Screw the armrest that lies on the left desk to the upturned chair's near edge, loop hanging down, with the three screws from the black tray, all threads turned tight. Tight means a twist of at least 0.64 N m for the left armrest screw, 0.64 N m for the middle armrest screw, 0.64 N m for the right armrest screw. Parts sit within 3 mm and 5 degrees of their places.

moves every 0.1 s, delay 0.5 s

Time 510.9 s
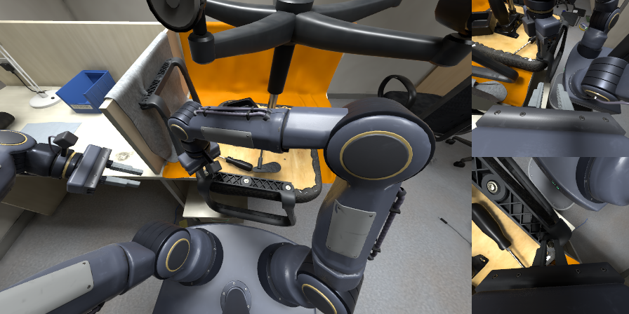C554 R472614320500600500426500432014e540534287 L430596306576564508511500401026e413544229 E509554

R500500498
R499500499
R499500500
R500500501
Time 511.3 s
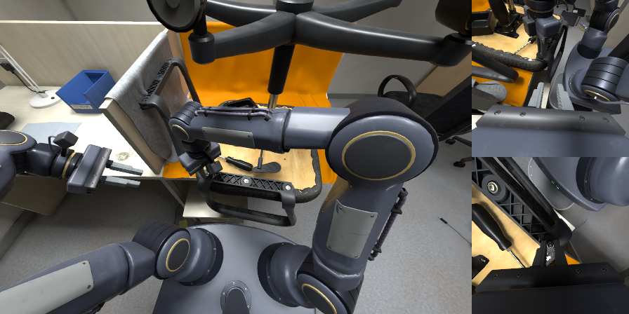C554 R472614320500600500426500432014e540534287 L430596306576564508511500401026e413544229 E509554

R500500501
R501500501
R502500501
R503500500
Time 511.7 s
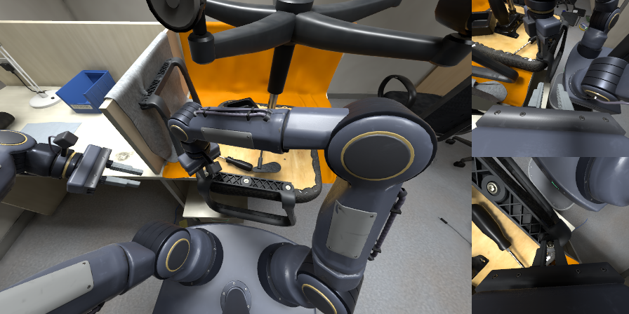C554 R472614320501600500426500432014e540534287 L430596306576564508511500401026e413544229 E509554

R504500499
R503500498
R501500497
R500500497
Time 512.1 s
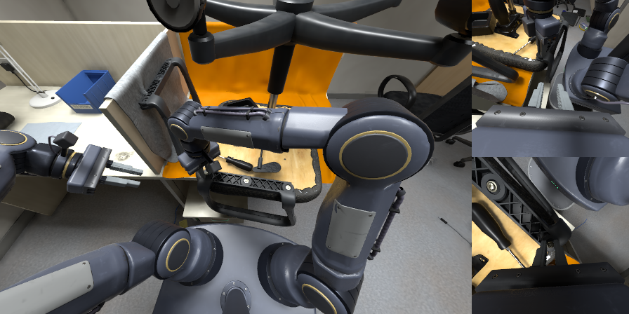C554 R472614320500600500426500432014e540534288 L430596306576564508511500401026e413544229 E509554

R499500498
hold
R499500500
R499500501
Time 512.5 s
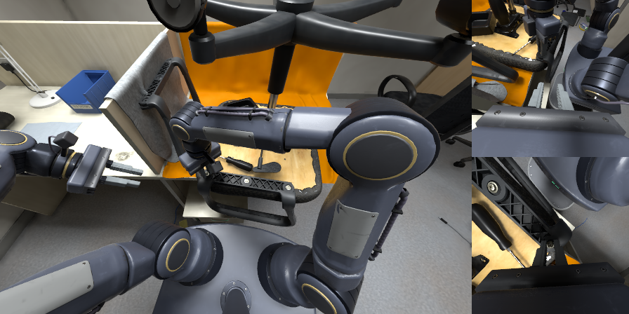C554 R473614320500600500426500432014e541534287 L430596306576564508511500401026e413544229 E509554

R500500501
hold
R502500500
R502501499
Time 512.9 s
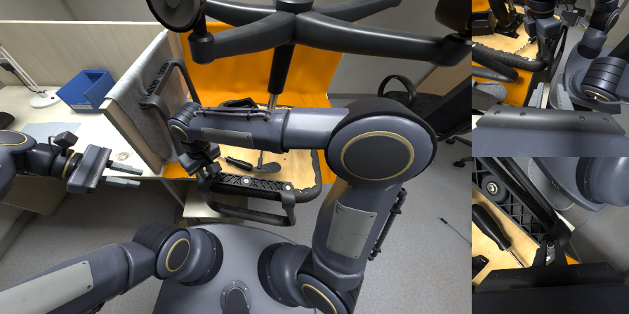C554 R472614320501600500426500432014e540534287 L430596306576564508511500401026e413544229 E509554

R502502499
hold
hold
hold
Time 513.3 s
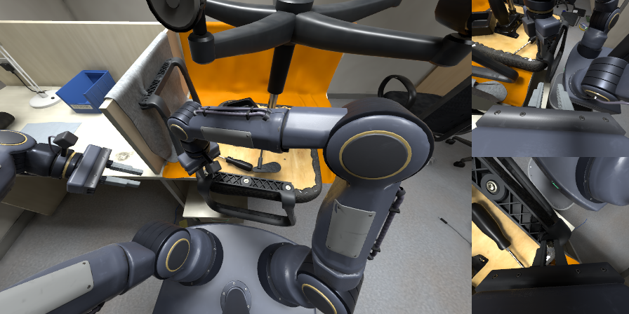C554 R472614320500600500426500432014e540534288 L430596306576564508511500401026e413544229 E509554

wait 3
R501500500
hold
R500500501
R501500501
R502500501
R503500500
hold
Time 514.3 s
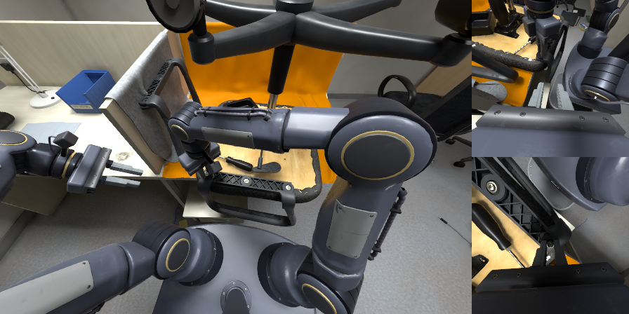C554 R472614320500600500426500432014e540534287 L430596306576564508511500401026e413544229 E509554

R503500499
R502500498
R501500497
R500500497
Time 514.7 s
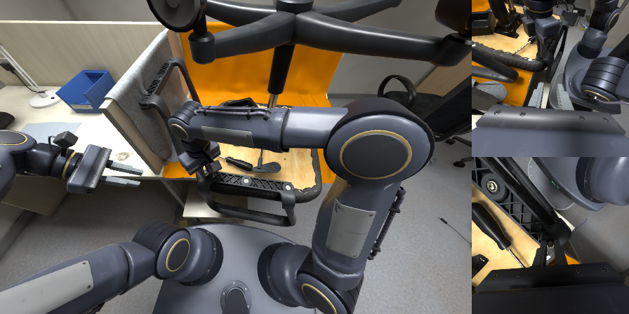C554 R472614320500600500426500432014e540534288 L430596306576564508511500401026e413544229 E509554

R499500497
hold
R498500500
R498500501
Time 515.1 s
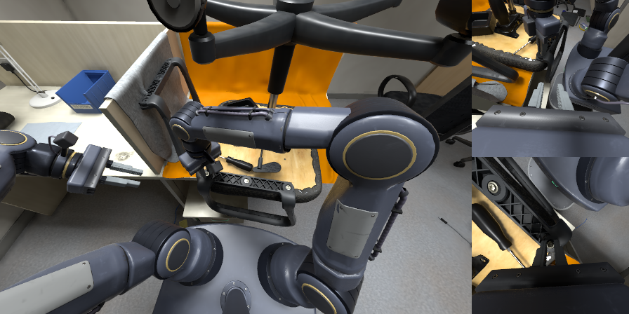C554 R473614320500600500426500432014e541534287 L430596306576564508511500401026e413544229 E509554

R499500502
R501500502
R502500502
R503500502
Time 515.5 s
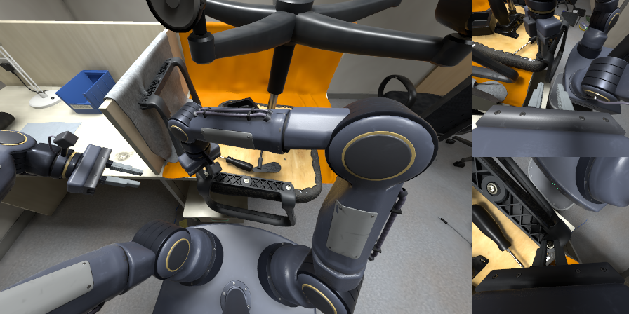C554 R472614320501600500426500432014e540534287 L430596306576564508511500401026e413544229 E509554

R504500501
R505500499
R504500498
R503500497
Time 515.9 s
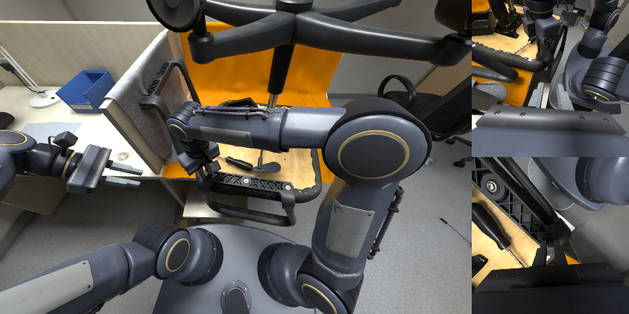C554 R472614320500600500426500432014e540535288 L430596306577564508511500401026e413544229 E509554

R501500497
R500500496
R499500497
R498500499
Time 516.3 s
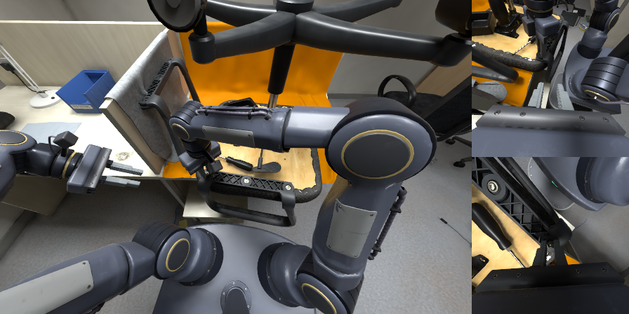C554 R473614320500600500426500432014e541534287 L430596306576564508511500401026e413544229 E509554

R498500500
R498499501
R498499502
R499499503
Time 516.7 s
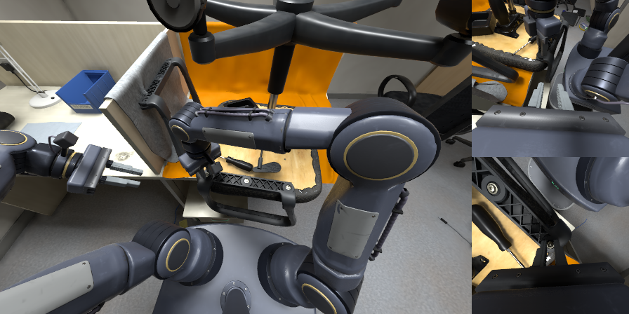C554 R472615319500600500426500432014e540534287 L430596306576564508511500401026e413544229 E509554

R500499502
R501499501
R501500501
R501501501
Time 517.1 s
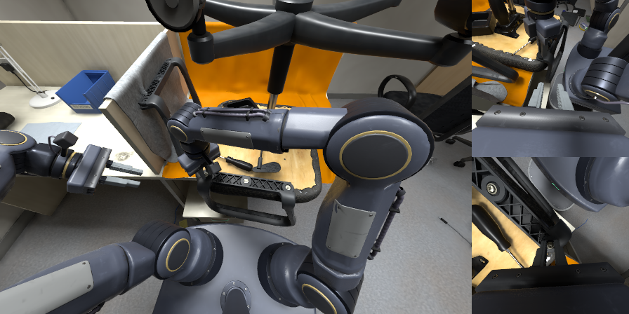C554 R472615320501600500426500432014e539535288 L430596306576564508511500401026e413544229 E509554

R500501501
hold
hold
hold
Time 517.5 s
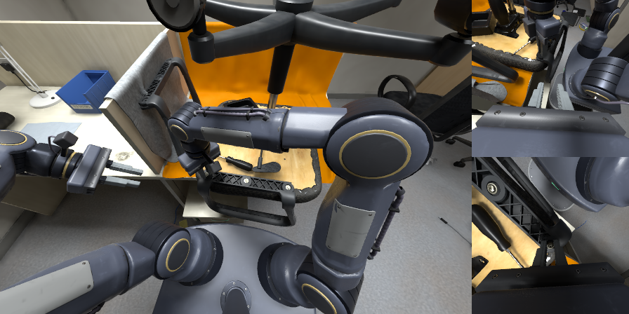C554 R472615320501600499426500432014e540534288 L430596306576564508511500401026e413544229 E509554

hold
R500501501501524500500
R500501501501548500500
R500501501501556500500
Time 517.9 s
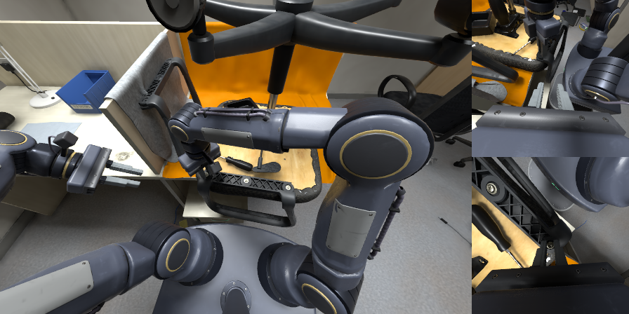C554 R472615320501600499426500432014e540535288 L430596306576564508511500401026e413544229 E509554

R501501502501556500500e490495485
R501501502501556500500
R501501502501557500500
R501501502501558500500
R501501502501558500500
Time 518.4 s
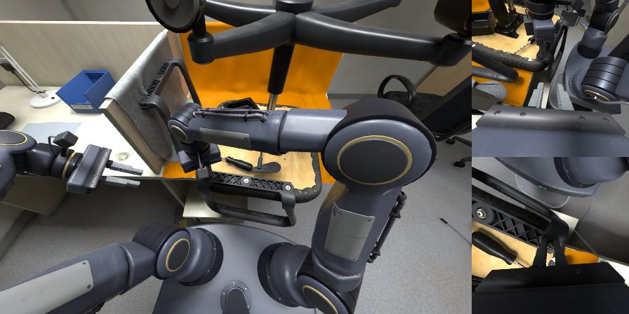C554 R472615320501600499402501482014e538533285 L430596306576564508511500401026e413544229 E509554

R501501502501558499500e487498485
R502501501501557499500
R502501501501557500500
R502501501500558500500
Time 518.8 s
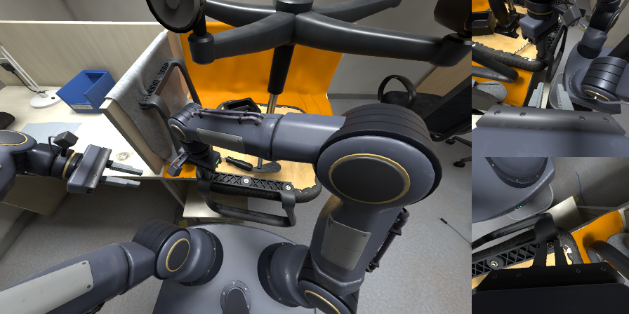C554 R472615320500600499421501562014e534532279 L430596306576564508511500401026e413544229 E509554

R502501501500558500500e485501486
R502501501501558499500
R502501501500558499500
R502501501500558500500
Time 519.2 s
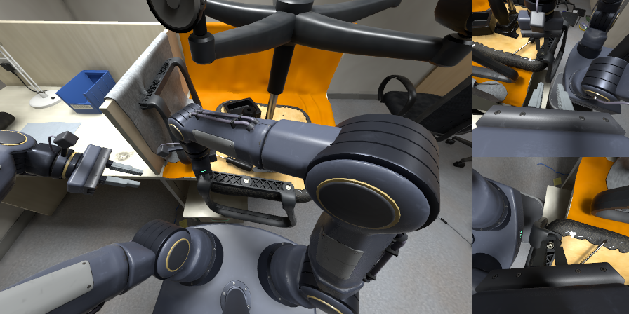C554 R472615320500600500495500600014e529531273 L430596306576564508511500401026e413544229 E509554

R502501500501558500500
R501501500500557500500e483504485
R501501500500557500500
R501501500500557500500
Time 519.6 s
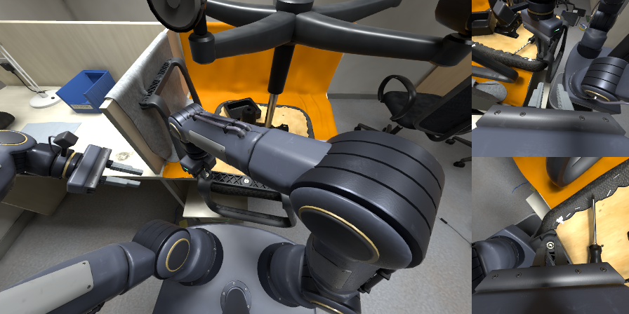C554 R472615320500600500572500570014e524531267 L430596306576564508511500401026e413544229 E509554

R501501500500556500500
R501501500500558499500
R501501500501557499500e487506490
R501501500501557500500e493503495
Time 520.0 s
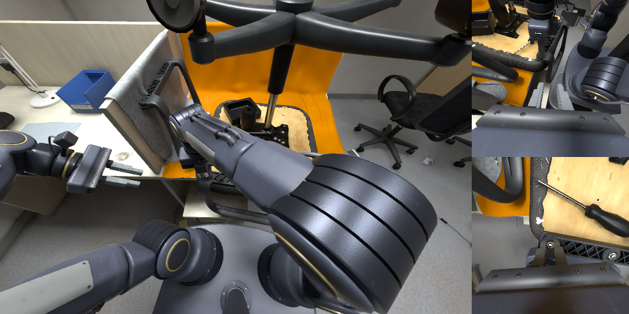C554 R472615320500600500600500490014e517533261 L430596306576564508511500401026e413544229 E509554

R500501500500557500500e497501499
R500501500500553500500e497501499
R500501501501533500500
R500501501501512500500
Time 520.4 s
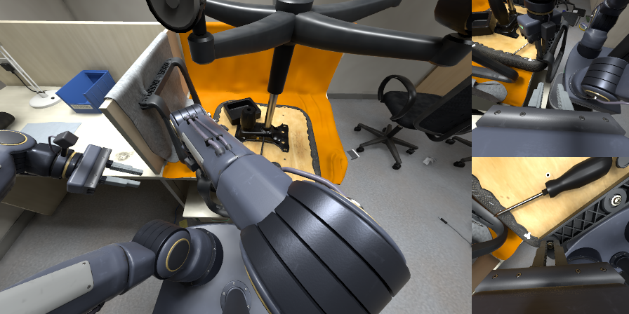C554 R472615320501600500558499419014e512535256 L430596306576564508511500401026e413544229 E509554

R500498501
R500496501
R500496501500500501500
hold
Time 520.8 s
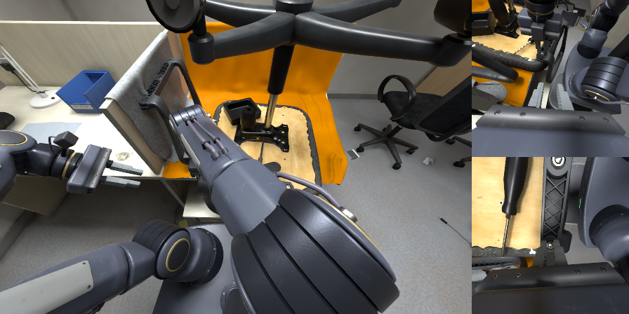C554 R472615320501600500492500400014e510535255 L430596306576564508511500401026e413544229 E509554

hold
hold
hold
R500496501501500501510
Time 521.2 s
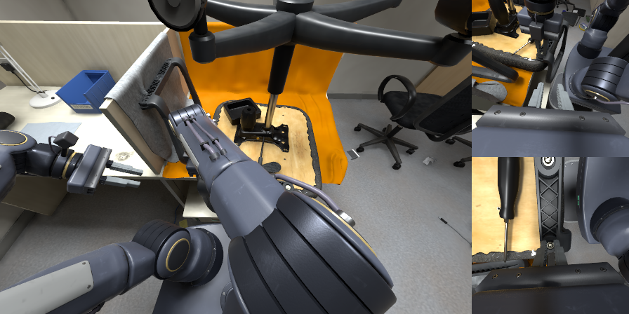C554 R473615320501600499490500401014e510535255 L430596306576564508511500401026e413544229 E509554

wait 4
R501499500500500500500
hold
hold
hold
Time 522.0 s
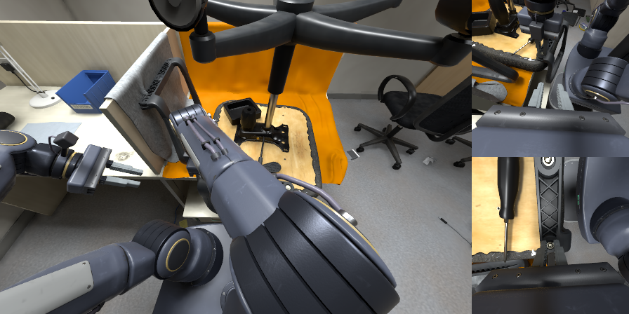C554 R473615320500600500490500401017e511535255 L430596306576564508511500401026e413544229 E509554

hold
R501495499
R501486499500499500500
R501483499500492500500
R500488500500480500500
R501494500500470500500
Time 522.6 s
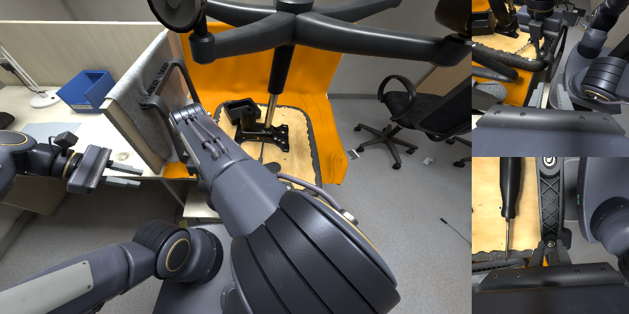C554 R472614320500600500490500401024e511535255 L430596306576564508511500401026e413544229 E509554

R501497500500463500500
R501499500500461500500
R501499500500459500500
R501500499500459500500
